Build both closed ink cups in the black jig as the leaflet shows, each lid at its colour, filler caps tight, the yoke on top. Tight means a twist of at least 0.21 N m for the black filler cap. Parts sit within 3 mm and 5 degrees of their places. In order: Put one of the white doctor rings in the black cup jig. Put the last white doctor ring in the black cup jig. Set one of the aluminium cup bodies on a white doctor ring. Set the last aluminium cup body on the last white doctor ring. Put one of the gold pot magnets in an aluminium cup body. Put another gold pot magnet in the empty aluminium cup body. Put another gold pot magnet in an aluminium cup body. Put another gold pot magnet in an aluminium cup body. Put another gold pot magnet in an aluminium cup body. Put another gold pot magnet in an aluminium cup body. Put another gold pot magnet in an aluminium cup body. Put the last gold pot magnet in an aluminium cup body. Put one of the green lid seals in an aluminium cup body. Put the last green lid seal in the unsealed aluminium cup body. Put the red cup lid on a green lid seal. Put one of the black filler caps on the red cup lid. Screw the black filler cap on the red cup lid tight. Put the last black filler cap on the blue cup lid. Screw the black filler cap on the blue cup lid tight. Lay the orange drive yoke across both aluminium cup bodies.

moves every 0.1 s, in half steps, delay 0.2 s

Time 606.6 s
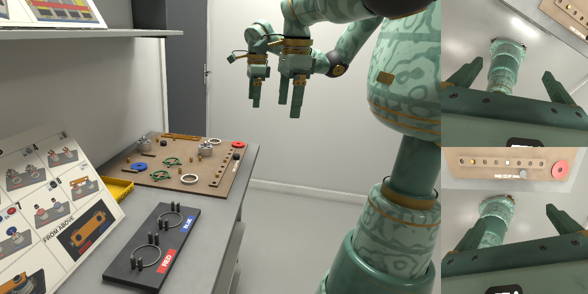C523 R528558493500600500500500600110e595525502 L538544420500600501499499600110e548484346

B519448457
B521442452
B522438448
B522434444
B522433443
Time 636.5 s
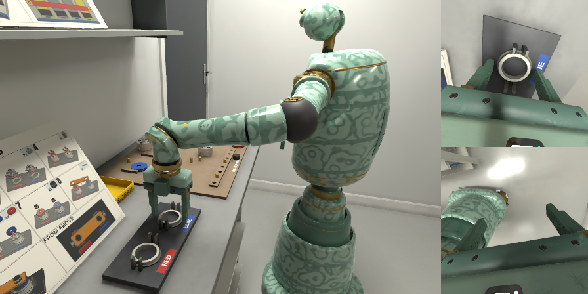C523 R586644605500600500523500597110e647616577 L466611402500600500597500475073e537542391

L513448582501512498500
L517468598501514498500
L519482605501514498500
L519492610501512498500
L518498612500512500500
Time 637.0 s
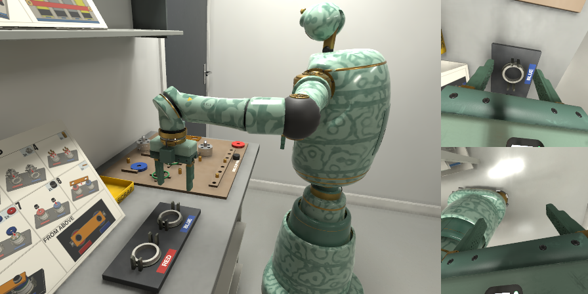C523 R586644605500600500523500597110e647616577 L469597417500600500595500468073e537541391

L519500610500514500500
L520500608503514499500
L520498608503512499500
L520498608501512498500
L519498610500514500500
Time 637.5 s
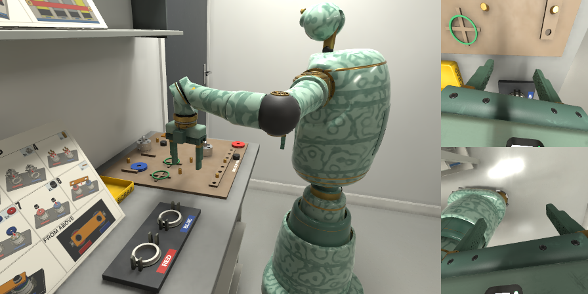C523 R586644605500600500523500597110e647616577 L474596445500600499590500457073e527541396

L517498609500514500500e435500551
L518498607502512501500
L518498607502512501500
L520500608501514498500
L520498608500514500500
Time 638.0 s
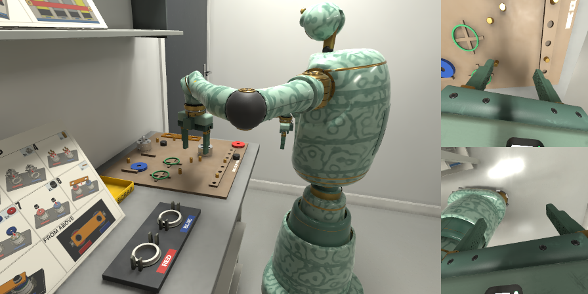C523 R586644605500600500523500597110e647616577 L478596474500600499585500447073e511542409

L519500605500512500500
L518502603502512501500
L515508589502510501500
L512516570502508501500
L507524540502506501500
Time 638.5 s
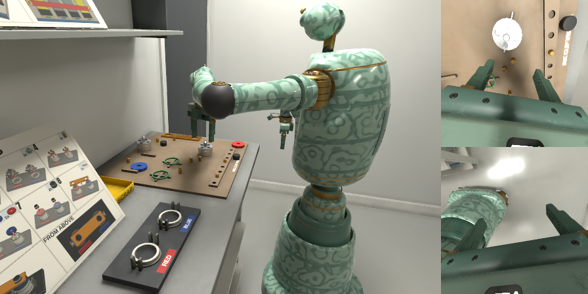C523 R586644605500600500523500597110e647616577 L483596502500600499578500437073e496542430

L503524514
L500516500
hold
hold
hold
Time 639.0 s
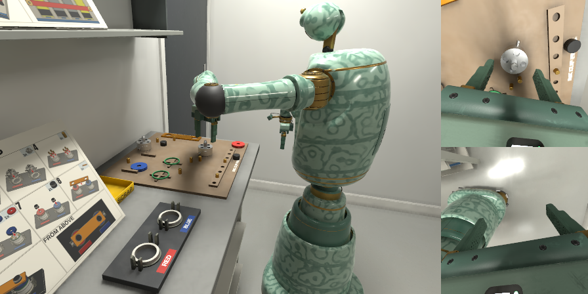C523 R586644605500600500523500597110e647616577 L485601511500600500575500434073e492545439

L500512500
L500528500
L502538501
L500540500
L500534500
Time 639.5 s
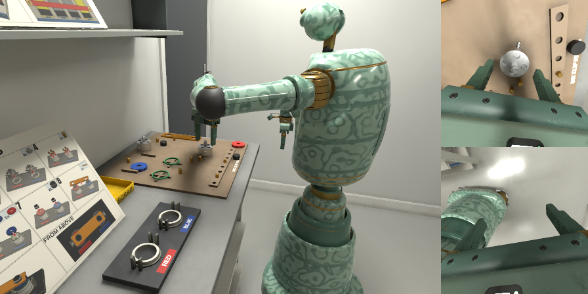C523 R586644605500600500523500597110e647616577 L485605511500600500575500434073e492547439

L500524500500500500500
L503512499
L500506500
hold
hold
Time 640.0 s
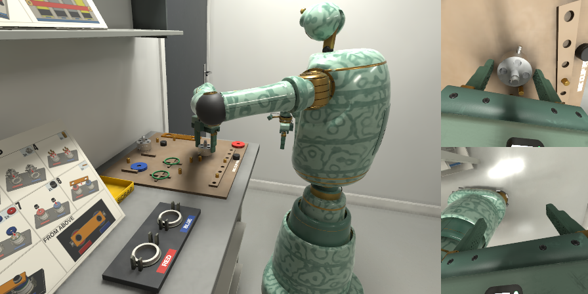C523 R586644605500600500523500597110e647616577 L485612511500600500575500434073e493551439

hold
L503498499500500500460
L503498499500500500460
L500498500500500500460
L500500500500500500490
L500500500500500500490
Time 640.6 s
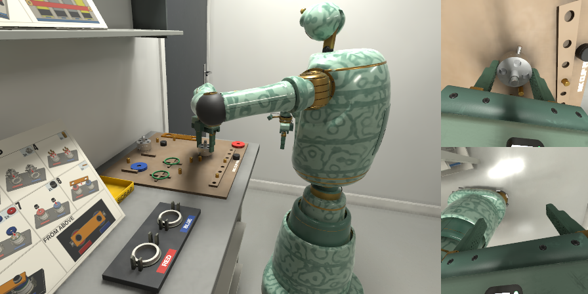C523 R586644605500600500523500597110e647616577 L485612511500600500575500434057e493551439

L503500499500500500490
hold
hold
L500500500
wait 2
L500482500
L500464496500498500500
L495446476500496500500
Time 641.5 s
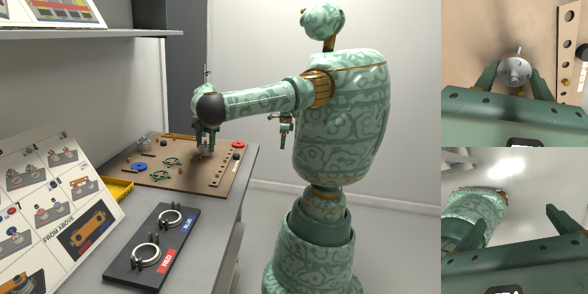C523 R586644605500600500523500597110e647616577 L485612511500600500575500434058e493551439

L492442451500494500500
L487452423500492500500
L482468403500490500500
L480484392501490498500
L481492390499490497500
